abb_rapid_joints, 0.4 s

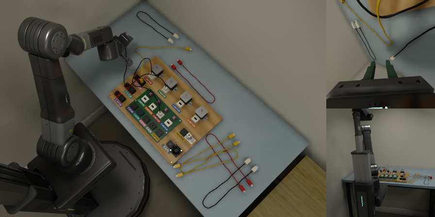R joints -28 39 94 71 3 49, 577 257 113, 61 37 -70, -78 16 -60, 30. Torso joints 431. Base. Camera 230 -498 1237, 20 32 -93, 74 -67 -7
MoveAbsJ [-27.5,38.9,94.4,70.9,2.8,49.1], vmax, fine, tool0;
g_MoveTo 29.9;
Set_torso [431.2];
Set_base [0.0,0.0,0.0];

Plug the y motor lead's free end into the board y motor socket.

MoveAbsJ [-26.6,44.7,88.8,92.3,10.0,52.7], vmax, fine, tool0;
Set_base [0.1,0.0,0.0];
